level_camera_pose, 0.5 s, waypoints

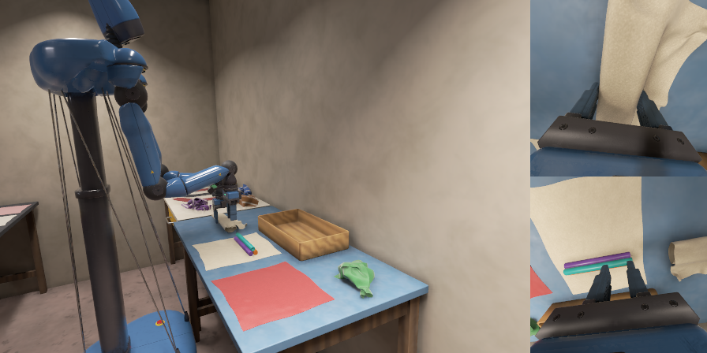R -169 408 1315, 0 100 0, -41 0 91, 30. L -254 507 1582, 0 100 0, 91 0 41, 65. Base. Camera 541, -1 17 99, 100 4 0
R458602579500600500459500591030 L437627645500600500591500541065 B500500500

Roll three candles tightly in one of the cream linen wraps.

L437615646500600500591500541062
